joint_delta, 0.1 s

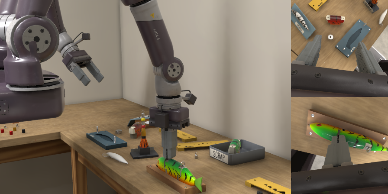R joints 1 15 65 78 0 22 147, 397 -196 71, 0 0 -100, 52 -85 0, 2. L joints 53 38 8 114 56 54 24, 370 353 200, 41 -57 -71, -82 -58 -1, 71. Torso joints 845. Base. Camera -142 -1259 446, 40 90 -18, 91 -41 -3

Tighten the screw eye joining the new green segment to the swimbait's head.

R500502497504498497698498 B500500500
